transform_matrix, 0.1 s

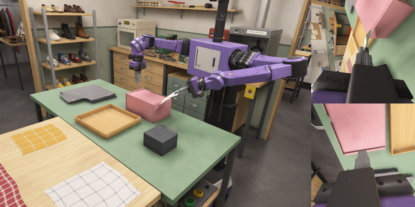R 539 -166 189, 0 3 -100, 98 19 0, 0. L 491 146 204, 52 -72 -46, -29 36 -89, 0. Base. Camera 1216 920 607, -55 -73 -41, -81 59 5
right matrix: -0.193 0.981 -0.001 0.539 0.981 0.193 0.032 -0.166 0.031 0.005 -0.999 0.189; gripper: 0.000
left matrix: -0.802 -0.287 0.524 0.491 -0.597 0.356 -0.719 0.146 0.020 -0.889 -0.457 0.204; gripper: 0.000
base: 0.000 0.000 0.000

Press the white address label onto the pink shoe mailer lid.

right matrix: -0.193 0.981 -0.005 0.539 0.981 0.193 0.023 -0.164 0.024 0.000 -1.000 0.186
left matrix: -0.894 -0.211 0.396 0.495 -0.448 0.387 -0.806 0.084 0.016 -0.898 -0.440 0.203
